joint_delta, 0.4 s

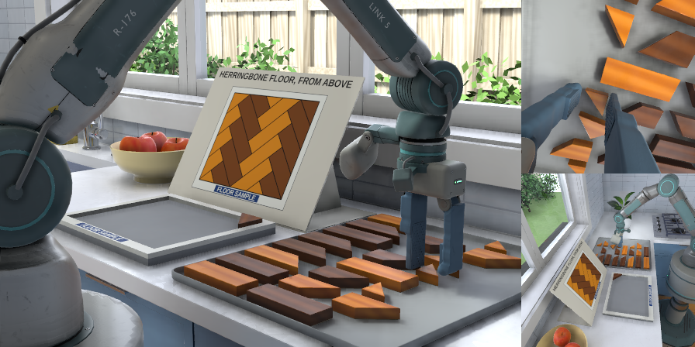R joints 2 35 100 1 45 -15, 593 -17 33, 0 1 -100, -22 97 1, 43. Torso joints 196. Base. Camera -115 -853 379, 47 86 -20, 88 -48 -1

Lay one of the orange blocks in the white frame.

R500511506500483499500 B500500500
